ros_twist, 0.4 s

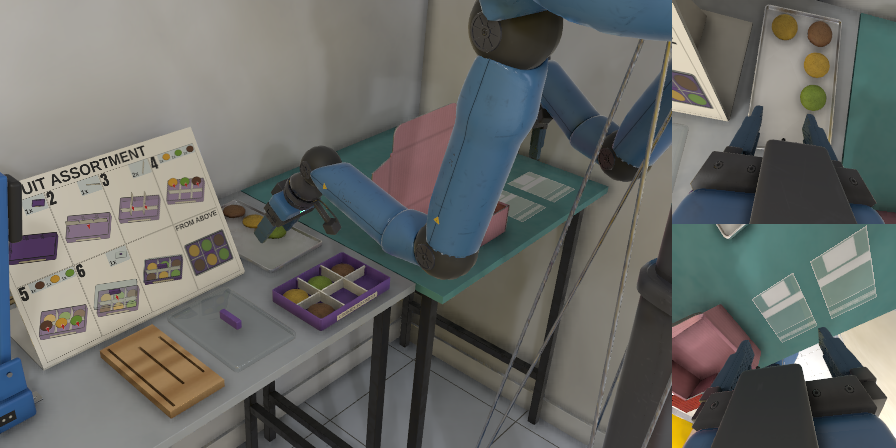R 578 -239 127, 0 0 -100, 0 -100 0, 94. L 612 336 61, 54 20 -82, 35 -94 0, 58. Base. Camera -625 843 849, 77 -40 -50, -45 -89 3

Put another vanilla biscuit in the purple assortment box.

right_twist: {linear: {x: 0.000, y: 0.000, z: 0.000}, angular: {x: 0.00, y: 0.00, z: 0.00}}
right_gripper: {position: 0.094}
left_twist: {linear: {x: 0.204, y: -0.010, z: -0.007}, angular: {x: 0.00, y: -0.01, z: -0.70}}
left_gripper: {position: 0.059}
cmd_vel: {linear: {x: 0.000, y: 0.000}, angular: {z: 0.000}}
